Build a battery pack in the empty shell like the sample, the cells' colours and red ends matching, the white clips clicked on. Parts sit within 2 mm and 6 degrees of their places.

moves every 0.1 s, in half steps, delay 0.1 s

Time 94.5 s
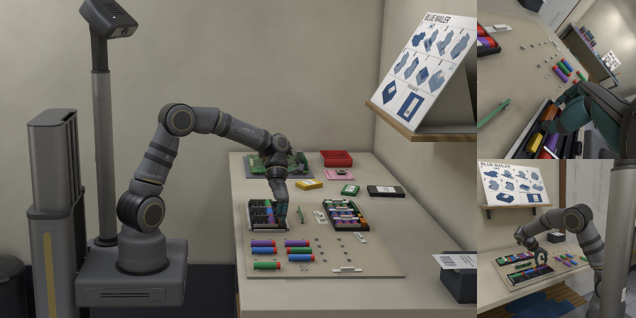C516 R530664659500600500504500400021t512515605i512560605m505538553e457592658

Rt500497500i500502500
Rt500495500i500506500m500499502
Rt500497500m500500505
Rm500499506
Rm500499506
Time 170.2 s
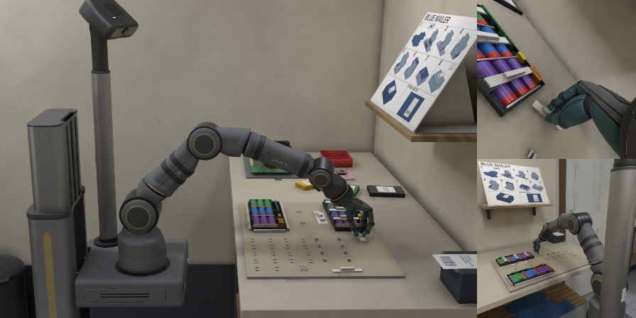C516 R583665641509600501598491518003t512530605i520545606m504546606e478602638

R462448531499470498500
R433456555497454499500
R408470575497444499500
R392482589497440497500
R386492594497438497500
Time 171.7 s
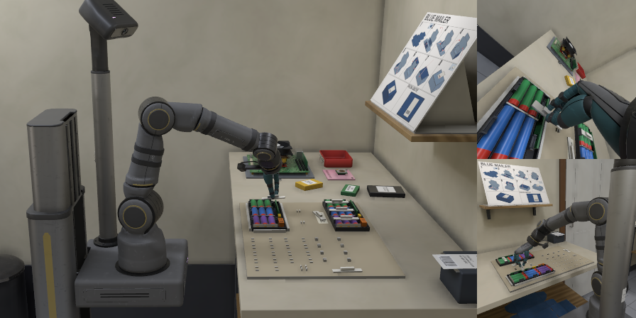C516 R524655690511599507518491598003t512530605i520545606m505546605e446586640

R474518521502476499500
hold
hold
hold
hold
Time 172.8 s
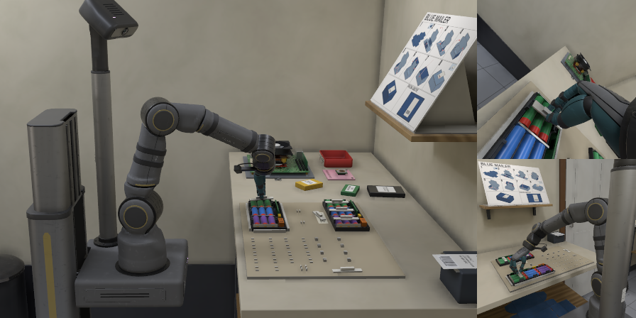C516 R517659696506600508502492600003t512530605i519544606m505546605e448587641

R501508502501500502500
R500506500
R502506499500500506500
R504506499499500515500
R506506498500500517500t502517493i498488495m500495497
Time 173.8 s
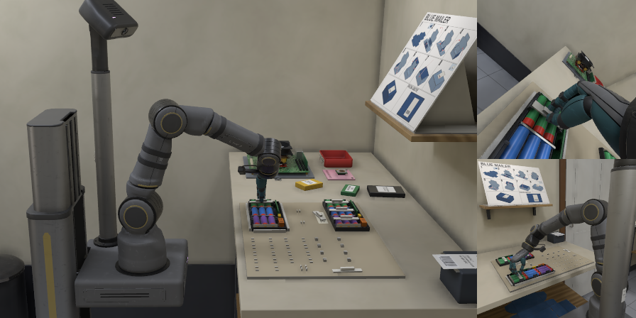C516 R517661696497600507503493600003t512530604i519545606m505547605e453588640

R500514500t508543469i492473483m498480488
R501520497t509544468i490475484m499480487
R501524497t509544468i490473483m499479486
R500528500i492474485m498477484
hold
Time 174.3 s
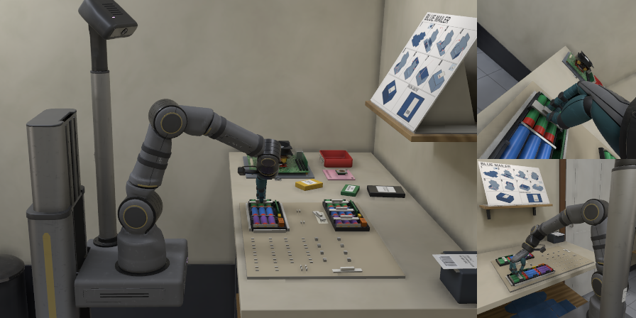C516 R517662696498600508503492600002t512531604i521544606m505546605e453588640

R500526500
R500518500
R500508500
R500502500
R500496500
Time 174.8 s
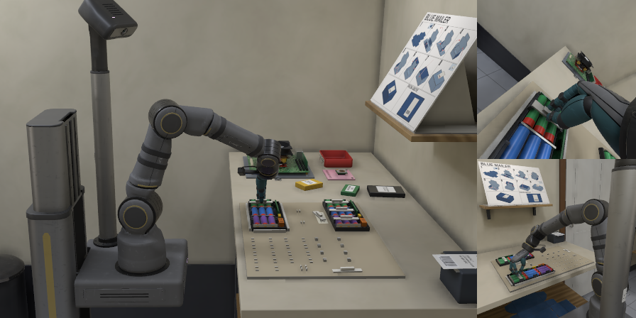C516 R517662696498600508503492600002t512531604i520544606m505546605e453588640

R500494500
hold
R500496500
hold
hold
R500498500
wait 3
Rt505531484i495484492m499485491
Rt501506499i499497499m500497499
R500496500t500499500i500501500m500501500
Rt500499500i500502500m501502500
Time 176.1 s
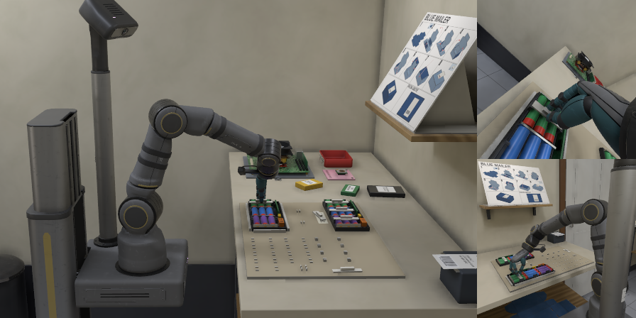C516 R517661697497600508503492600003t511530604i521544606m505546606e453588640

Rt500499499i500502500m500503500
Rt500499499i500502500m500503500
Rt501495500i499509500m500507500
Rt501489500i500514500m500511500
Rt501486500i500517499m500515500
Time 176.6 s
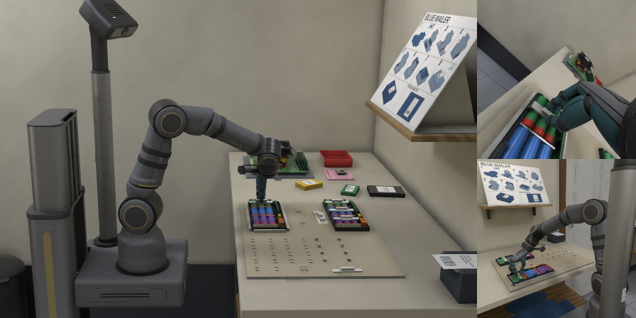C516 R517661697497600508503493600011t512526604i521548606m505550606e453588640

Rt501490500i500512499
Rt500495500
Rt500499500
hold
hold
hold
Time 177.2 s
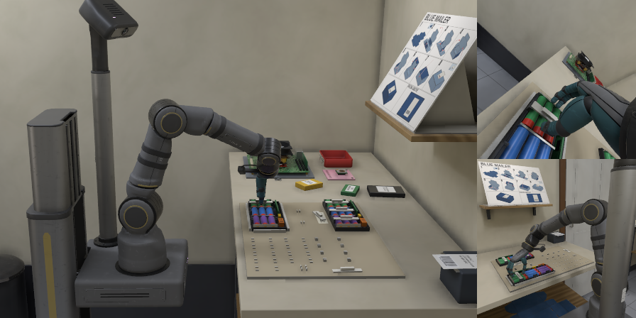C516 R517661697497600507503493600039t513514604i520564605m505565606e453588640

hold
R501498497
R501496497
R502490499
R500480500
R507472497500504500500
R528472490500514500500
R556476479500526500500
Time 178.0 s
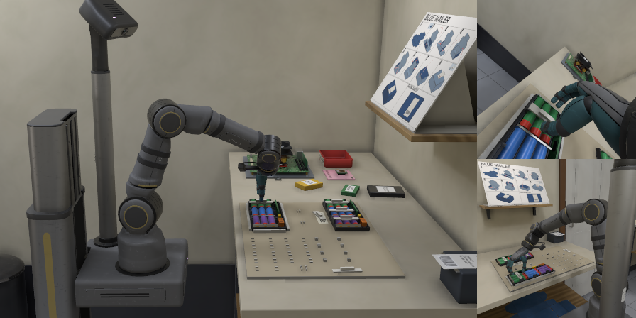C516 R517658697497600507504493600039t513514604i520564605m505565606e452588640

R593484468501536497500
R619490460501542497500
R634496454500544496500
R634502454500546496500
R625510458500546496500
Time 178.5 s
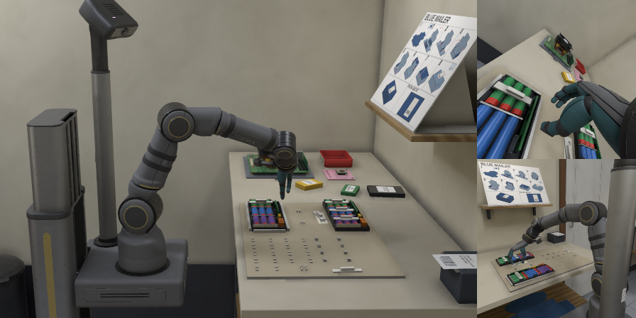C516 R537655690500600508529492595039t513514604i520564605m505565606e460591639

R606518465499542496500
R579528473499536496500
R552530480499526498500
R526522490
hold
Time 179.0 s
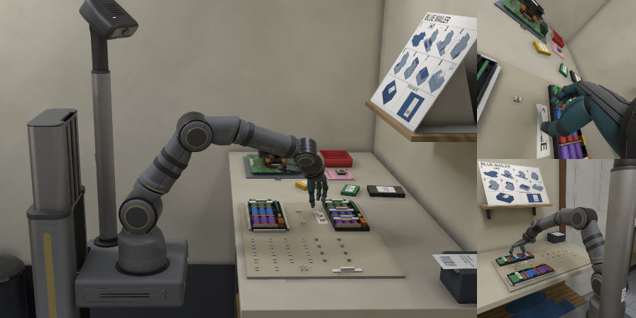C516 R559659683504600507555492583039t513514604i520564605m505565606e471597639

hold
hold
hold
R500516500t500505500i500496500m500495499
R500532500i500495500m500494499
R500538500t500505500
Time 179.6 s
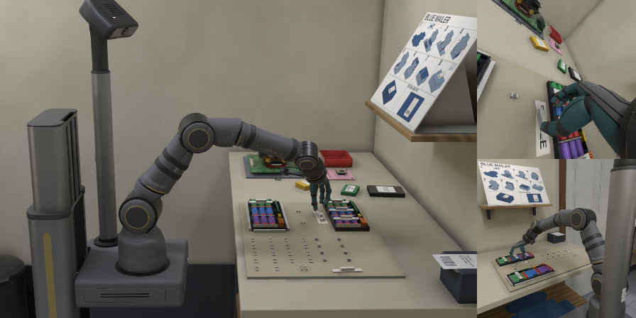C516 R560661682505600507557492582037t513514604i520564605m505565606e472597639

R500532500t500504500i500495500m500495500
R500520500499500498500t500504500i500495500m500496500
R500510500t500504500i500495500m500496500
Rt500504500i500495500m500496500
Rt500504500i500495500m500496500
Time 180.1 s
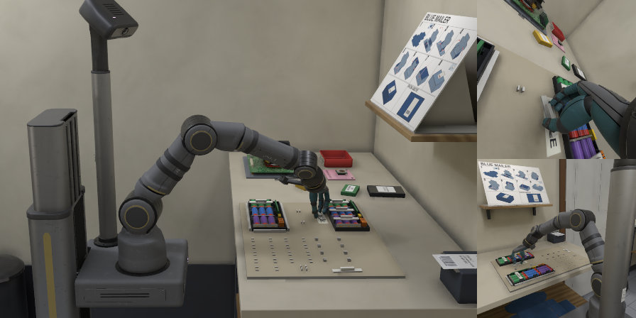C516 R560667682505600507557492582023t513521604i520556605m505556605e473598639

Rt500505500i500495500m500496500
Rt500506500i500495500m500496500
Rt500501500i500498500m500496501
Ri499500499m500496500
Rt500501499m500495500
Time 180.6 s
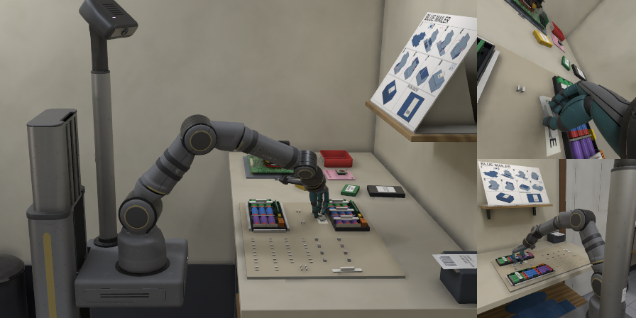C516 R560667682505600506557492582016t513522605i521551606m505551605e473598639

Ri499500500m500494500
Ri500501500m500495500
Rt500502500
Rt500508498i500498499m500499498
R500500500t500509498i500497499m500499498
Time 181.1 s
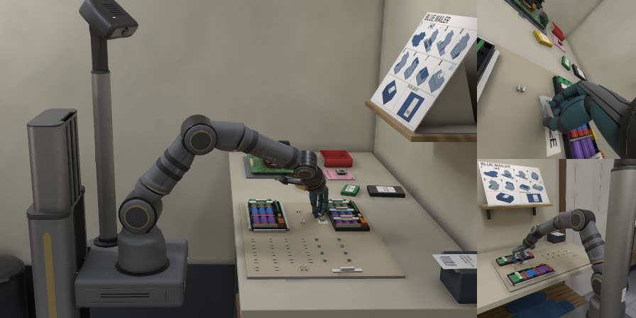C516 R560667682505600506557492582014t513522605i520552605m505544605e473598639

R500494500t500509498
R500484500t500507498i499497499m500498499
R500472500t500507499i499497500m500497499
R497460499502498499500t501506499i499497500m500496499
R480450497499484498500t501507498i500497499m499496498
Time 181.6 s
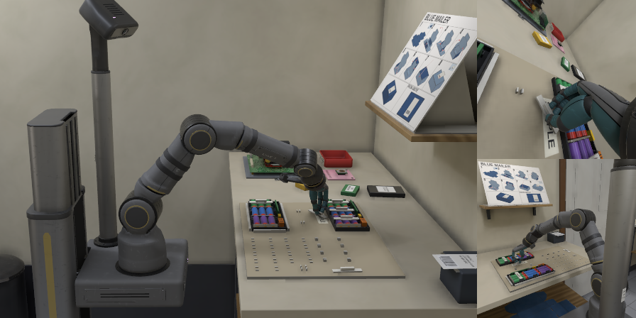C516 R560665683505600507557492582007t513528603i519550604m506545604e473598639

R455446493499468496500t501509497i500495498m499494497
R420456491496452495500t501511497m499493497
R391470487495444493500i499495499
R371484486495438493500t501512496
R365494486497436491500t501514495i499494498m499492496
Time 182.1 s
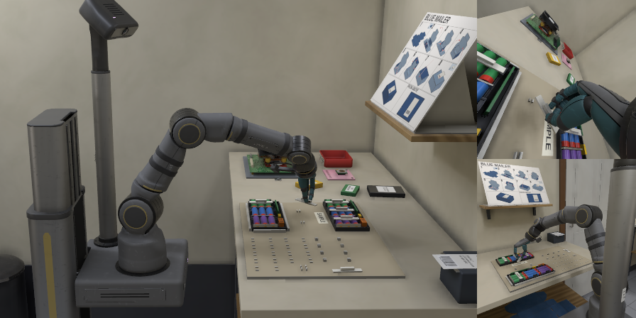C516 R548655681507600506535492593004t513529604i520548604m505544605e464593637

R372504488497434493500
R384512488497436493500
R411518490498444494500
R440522493500458496500
R468518495501474497500
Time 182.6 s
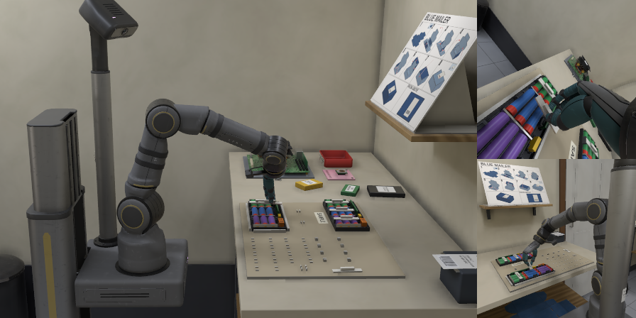C516 R522656679511599508488493599004t513529604i520548604m504543605e450587638

R486510497
hold
hold
Rt500514495
R502500499498498501500
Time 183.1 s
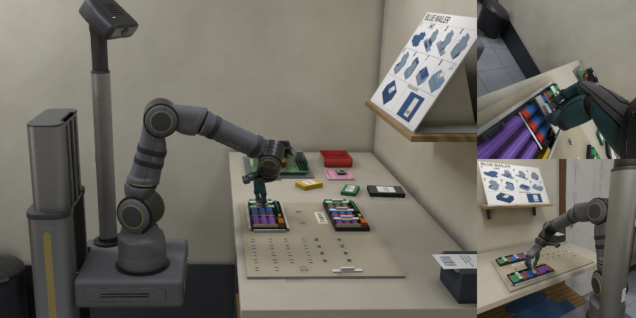C516 R517659679511599510477493597004t513529604i520548604m504543605e449587638

R502500499497490499500
R501500502497484497500
R500502500499486496500
R500506500
R501508502
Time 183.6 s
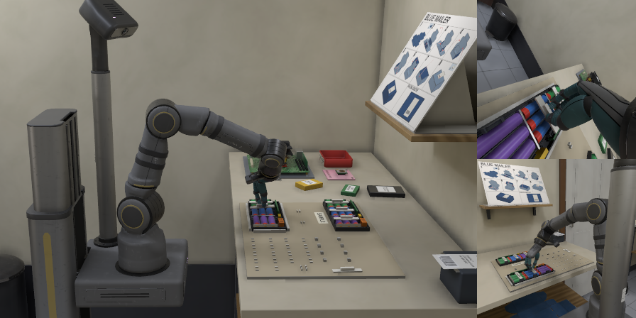C516 R518659679512599509469495595004t513529604i520548604m504543605e450587638

R501510504
R501508502
R499506498500498504500
R501506497500498511500
R504506499500500517500
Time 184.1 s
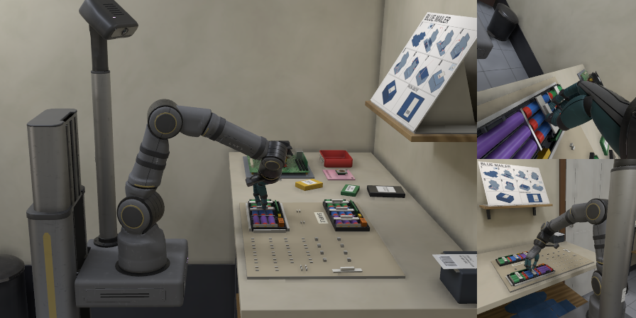C516 R518661679511599509469495595004t513529604i520548604m504543605e452588637

R502506499499500515500
hold
hold
hold
R499504498t502526488i498489496m500487493
R499508498t505537477i497482491m499481487
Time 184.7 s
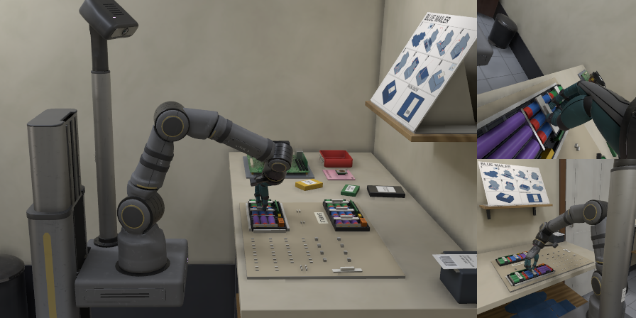C516 R518661679503600509469493595004t513529604i520548604m504543605e456589636

R499514498t505538476m499480487
R498520501t505539475i497481491
R498524501m498480487
R499528498t507540474i498481490
R499530498t507540472i498480489m498479486
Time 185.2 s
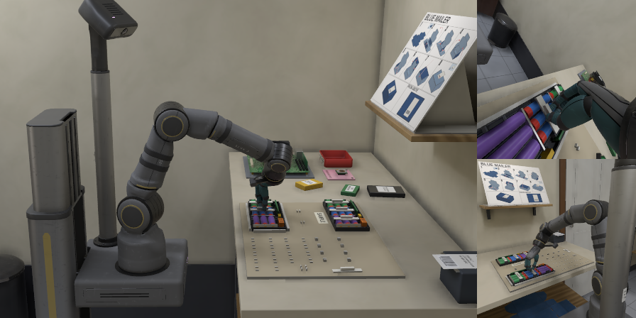C516 R518662679504600509469493595002t513530604i518546604m505542604e456589636

R497526499
R497518499t507542471
R497510499
R497502499
R497496499
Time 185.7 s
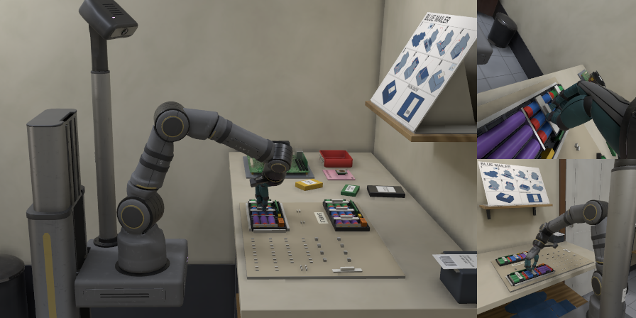C516 R518662679504600509469493595002t514530604i518546604m505542604e456589636

R497496499t507542470i497479488m498479485
R497496499
hold
hold
R499498498
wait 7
Rt503532483i498484492m498484489
Rt501510496i499495498m500495497
R497496499t500499500i500501500m500501500
Rt500499500i501502500
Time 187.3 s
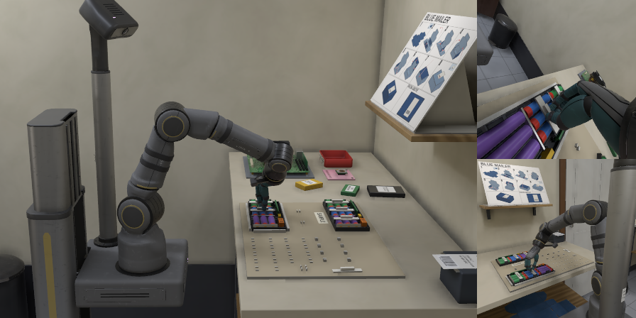C516 R518662679503600509469493595002t514530604i517546604m505543605e456589636

Rt500499500i501502500m500501500
Rt501499500i500503500m500502500
Rt500495500i501507501m500509500
Rt500489500i501511501m500517499
Rt499492500m500514500
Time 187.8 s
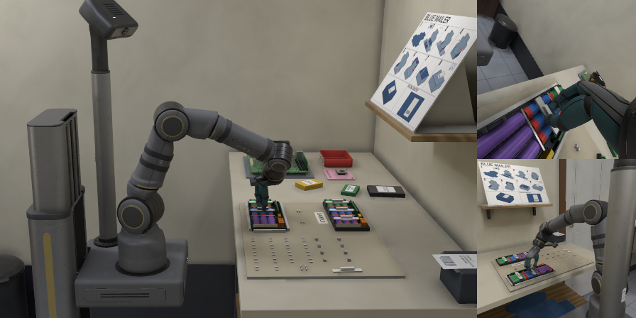C516 R518661679503600509469493595010t514526604i518551605m505546605e456589636

Rt499496500i501505500m500508500
hold
hold
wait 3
R500496500
R500492500
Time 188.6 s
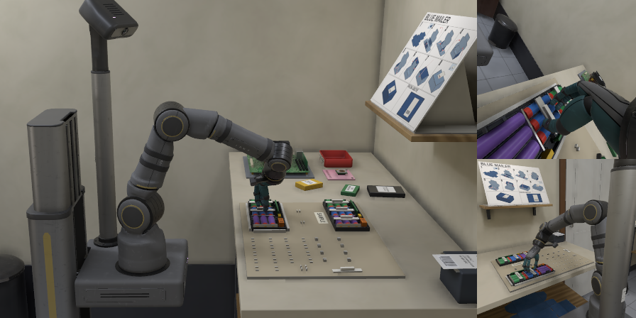C516 R518661679503600509469493595028t513519604i520559605m505560605e456589636

R500482500
R502474495500504500500
R508472486500520500500
R515476471500540500500
R523482453500558500500
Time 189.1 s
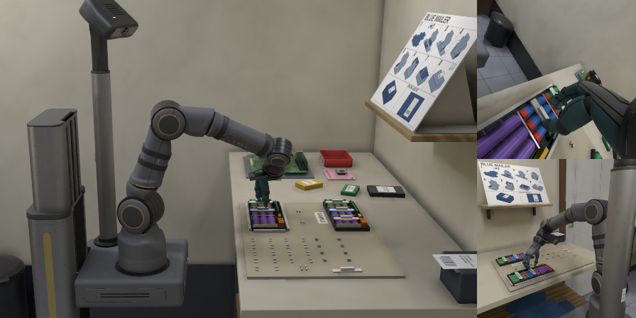C516 R518657678504600508475493597028t513519604i520559605m505560605e454588637

R532486437501570502500
R537492428501576502500
R540498425501576502500
R540500425500576500500
R539500426500576500500
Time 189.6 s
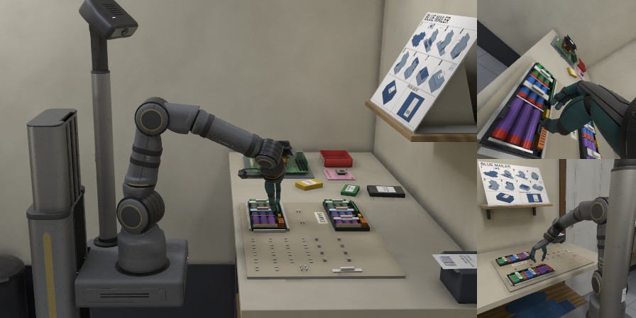C516 R526655664507600506529493596028t513519604i520559605m505560605e445586638

R539498426500576500500
R539498426500576500500
R541500427500576500500
R539500428500576500500
R539500426502576499500
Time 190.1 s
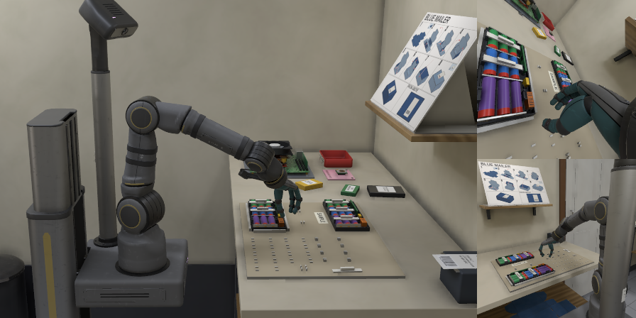C516 R535655647508600501577493563028t513519604i520559605m505560605e439585639

R539498426502578499500
R541498427502578499500
R541500427500576500500
R541500427500576500500
R541500427500576500500
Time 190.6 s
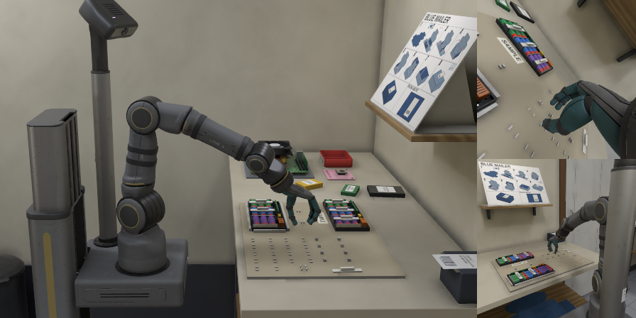C516 R543655631507600498599493509028t513519604i520559605m505560605e440585639

R541498427499576498500
R541498427499578498500
R540498425499578498500
R542500424499578498500
R542500424499578498500
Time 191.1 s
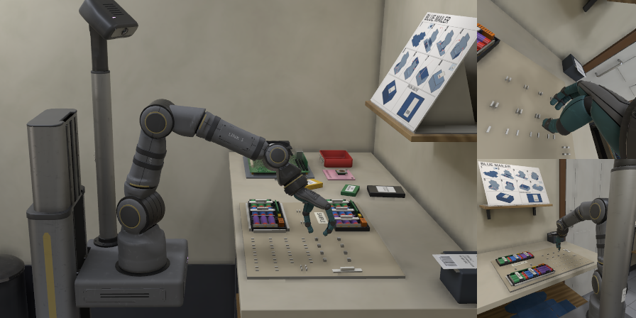C516 R552655615506600495588493453028t513519604i520559605m505560605e449587635

R542500424499578498500
R540500425497578499500
R539504426497578499500
R536510431497578499500
R533516441499574498500
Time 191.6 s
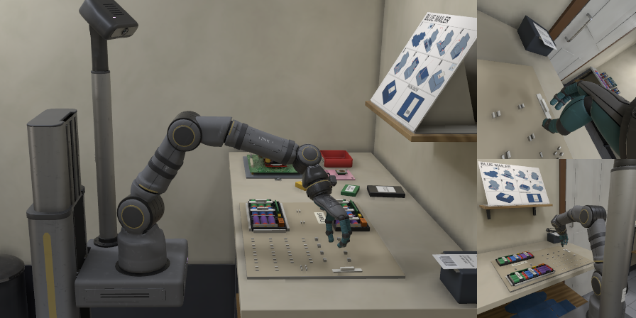C516 R561655598503600492546492411028t513519604i520559605m505560605e466594631

R524526457499562498500
R517532470499546498500
R509524484497526499500
R504512492
hold
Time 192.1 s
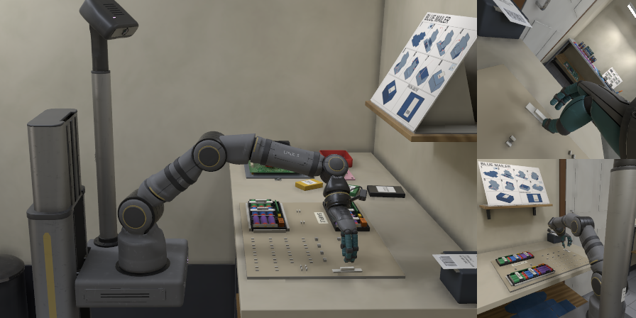C516 R565660590500600491509491401028t513519604i520559605m505560605e482607630

hold
hold
R502516499t500503500i500497500m500498500
R502530499502500499500t500504500i500495500m500496500e505506490
R502538499t500504500i500495500
R501532497t500504500i500495500m500496500
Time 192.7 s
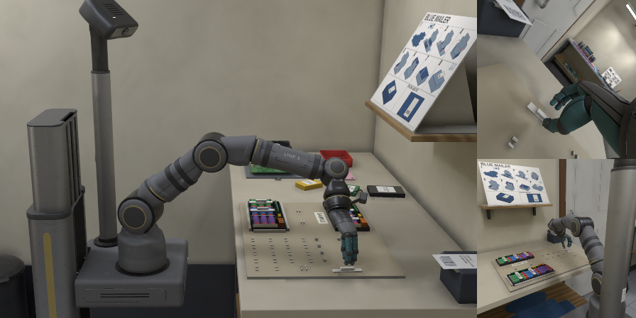C516 R565663590501600491509491401024t513521604i520557605m505558605e483608630

R500522500i500495500m500496500
R500510500t500503500i500495500m500496500
Rt500503500i500495500m500496500
Ri500494500m500496501
Rt500503501i500494500m500496501
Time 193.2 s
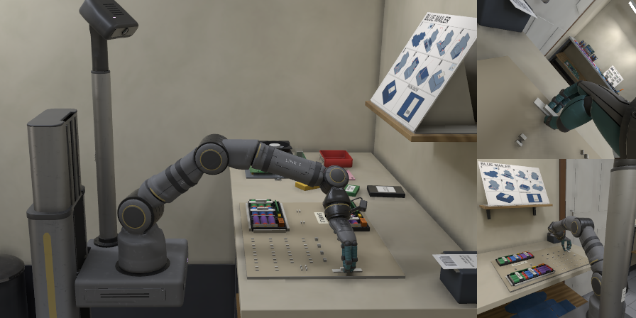C516 R565667590501600491509491401012t513526604i520549606m505552605e483608629

Rt500503500i500494500m500495500
Rt500504500i500499499m500494499
Rt500499500m500494500
Rt500502500i499498499m500498500
R500500500t500508498i499493499m500497498
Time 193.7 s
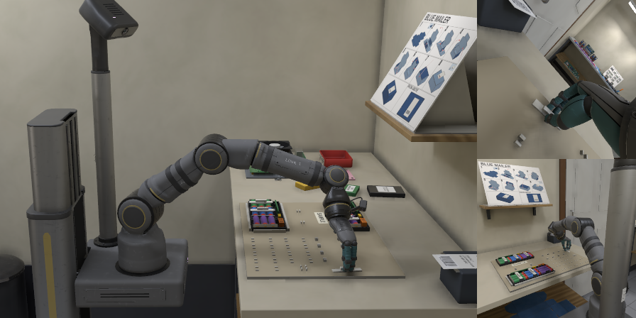C516 R565667590501600491509491401006t513527605i520546606m506546606e483608629

R500496500t501515495i498490497m499495496
R500486500t501518493i497489496m499493495
R502472499m499493496
R501460502500496500500t502517494i497490496m499492496
R493450509500482500500
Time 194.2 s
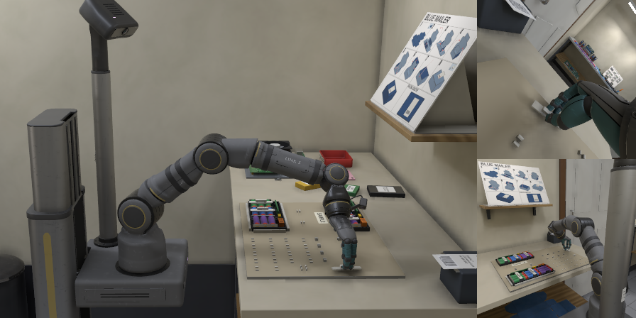C516 R565665590501600491509491401003t512529604i520544606m505546605e483608629

R484448521499464503500i498489496
R473456538499446503500
R466470551499434503500
R458484558499428503500
R457492563499426503500
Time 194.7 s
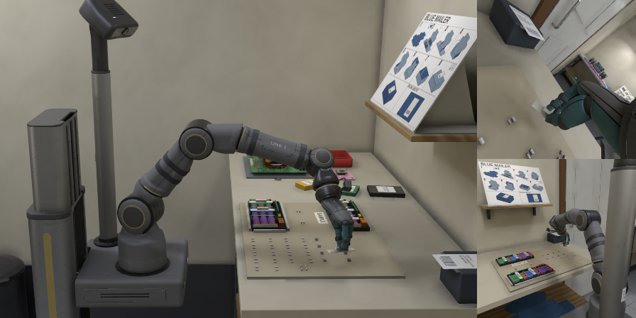C516 R562655596502600491537491407003t512529604i521543606m504545605e471597630

R457498563499426503500
R457500563499426503500
R457500563501424502500
R457500563501424502500
R457500563499426503500t503517494m501493497
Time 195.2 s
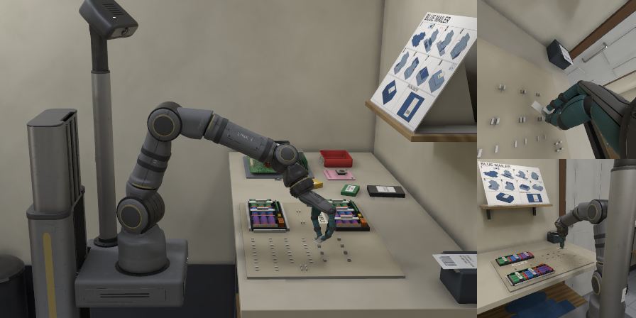C516 R552655610505600492582491443003t512529604i521543606m504546605e452588634

R457500563498426501500
R459500562498426501500
R460498560498426501500
R461498561498424501500
R460498564500424500500
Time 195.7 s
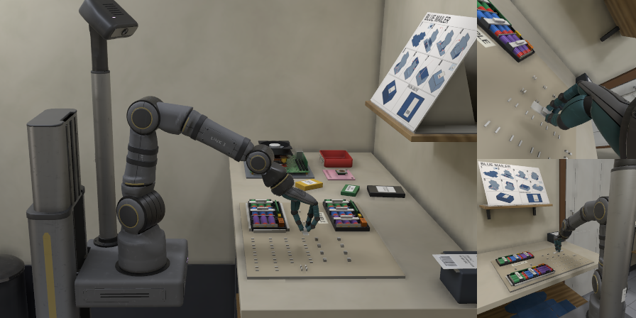C516 R542655624509599494600491496003t512529604i521543606m506545605e439585639

R460498564499422498500
R460498564499424498500
R460498564500424500500
R460498564500424500500i496489495
R459498562500422500500
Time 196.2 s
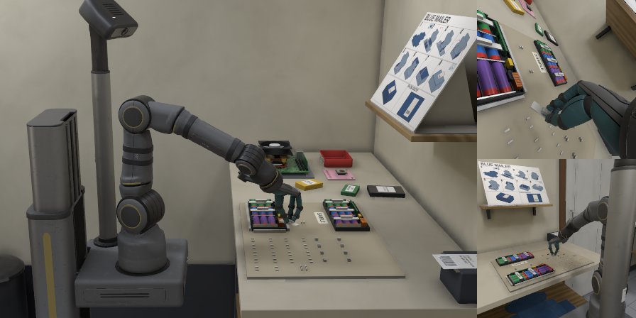C516 R532654640512599499583491556003t512529604i521543606m506546605e435585640

R459500562499424498500
R458502560499424498500
R459502562499424498500
R461506557500424500500t504517494
R466510551499426498500
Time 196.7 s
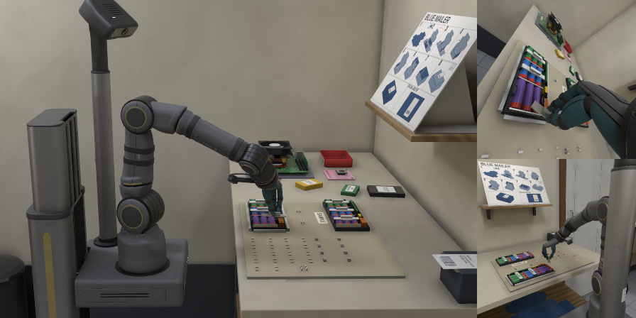C516 R524655652513599504543491590003t512529604i518543606m506545605e437585639

R473518538502438499500
R482522526502452499500
R492516514500472500500
R498508505500488500500
hold
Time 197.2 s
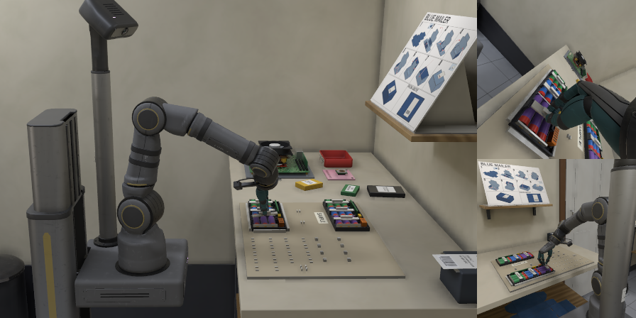C516 R518658661511599509500490600003t512529604i518543606m506545605e444586637

hold
hold
hold
R503500501500506504500
R503500503499510509500
R503504503498510507500
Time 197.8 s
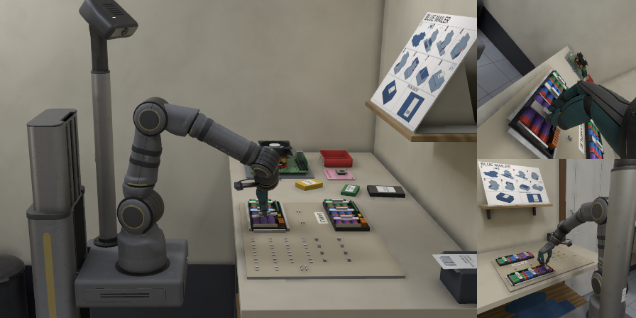C516 R518658661509599509501491600003t512528604i518543606m506545605e444586637

R503508501
R501510502
R501510504
R499508503501500502500
R500506500500500504500
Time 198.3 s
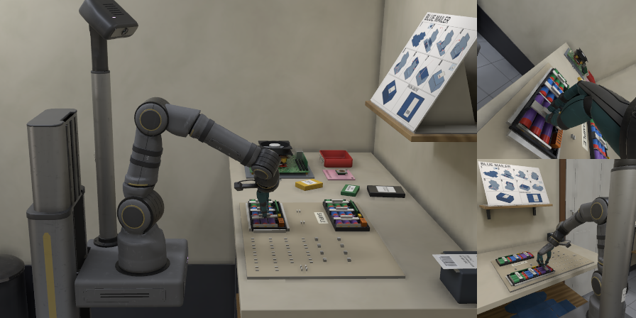C516 R518660662507599508505491600003t512528604i518543606m506545605e445586637

R501506497500500511500
R506506498500500517500
hold
hold
R500502500499500503500
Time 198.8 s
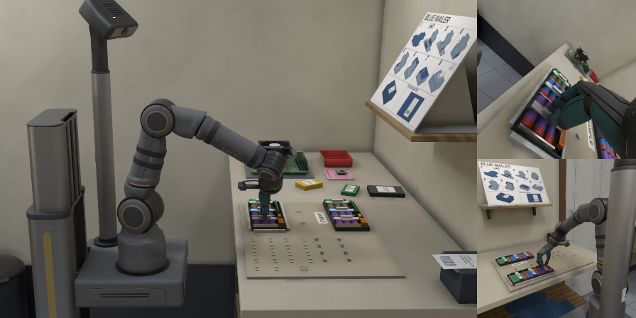C516 R519661662499600508506492599003t512528604i518543606m506545605e449587637

hold
hold
R501506497t505522491i498487494m498491495
R501508497t507536480i495480489m498485490
R501514497t509545468i493474484m497479485
